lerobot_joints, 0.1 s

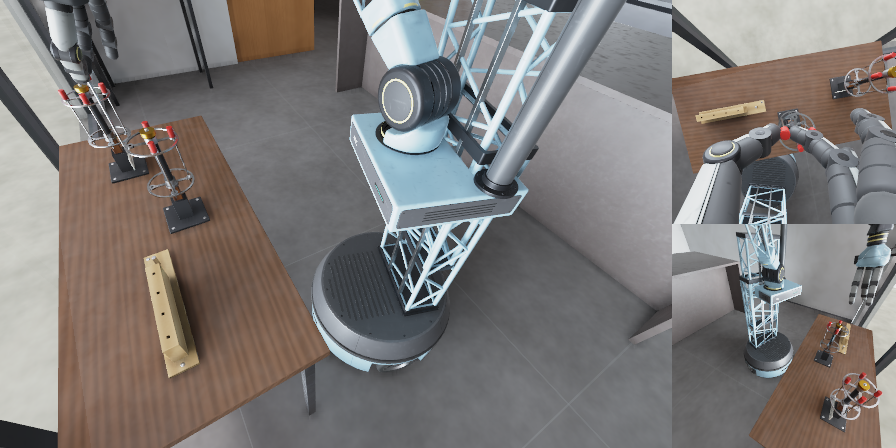R joints 66 43 95 105 125 -70 -53, 700 -32 1184, 29 0 -96, 7 -100 3, 8, tips 0 -16 175, 30 96 176, 0 16 178, -30 95 176. Torso joints 472. Base. Camera 396 605 1422, -18 -64 -75, -98 21 5
{"j1.pos": 65.6, "j2.pos": 43.4, "j3.pos": 94.9, "j4.pos": 104.9, "j5.pos": 125.1, "j6.pos": -69.7, "j7.pos": -53.3, "grip.pos": 6, "thumb_x.pos": 0.0, "thumb_y.pos": -15.6, "thumb_z.pos": 175.2, "index_x.pos": 30.3, "index_y.pos": 95.5, "index_z.pos": 176.1, "middle_x.pos": 0.0, "middle_y.pos": 16.1, "middle_z.pos": 177.5, "ring_x.pos": -30.3, "ring_y.pos": 94.7, "ring_z.pos": 176.1, "t1.pos": 472.4, "forward.pos": 0.0, "left.pos": 0.0, "turn_left.pos": 0.0}

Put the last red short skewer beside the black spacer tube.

{"j1.pos": 67.0, "j2.pos": 44.2, "j3.pos": 94.1, "j4.pos": 103.8, "j5.pos": 124.4, "j6.pos": -70.4, "j7.pos": -54.6, "grip.pos": 0, "thumb_x.pos": 0.0, "thumb_y.pos": -7.7, "thumb_z.pos": 172.0, "index_x.pos": 30.3, "index_y.pos": 95.4, "index_z.pos": 176.1, "middle_x.pos": 0.0, "middle_y.pos": 2.0, "middle_z.pos": 172.0, "ring_x.pos": -30.3, "ring_y.pos": 94.5, "ring_z.pos": 176.2, "t1.pos": 472.4, "forward.pos": 0.0, "left.pos": 0.0, "turn_left.pos": 0.0}
